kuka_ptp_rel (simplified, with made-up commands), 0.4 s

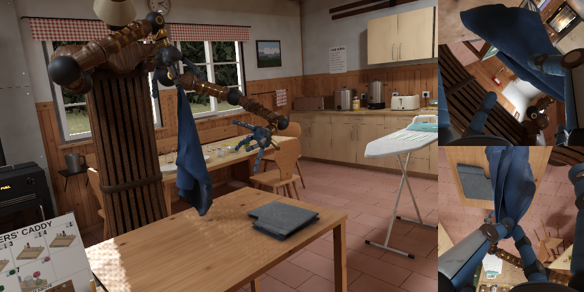R joints 21 91 -63 115 102 -98 -50, 507 91 1479, -2 28 -96, -84 52 16, 0, tips 0 -6 181, 116 0 177, 0 12 183, -116 0 177. L joints 86 70 -108 83 142 -84 158, 521 407 1136, -6 -94 -34, 99 -9 6, 79, tips 0 49 179, 143 0 160, 0 -50 179, -146 0 157. Torso joints 572. Base. Camera 1796 -564 1481, -82 53 -20, 56 82 -10

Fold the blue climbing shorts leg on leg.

R: PTP_REL {A1 -0.26, A2 -0.56, A3 0.58, A4 0.31, A5 -0.97, A6 -1.20, A7 -12.07}
R: GRIP(0.3)
L: PTP_REL {A1 -1.18, A2 -0.35, A3 0.38, A4 -1.46, A5 -0.37, A6 -0.62, A7 -1.13}
L: GRIP(79.5)
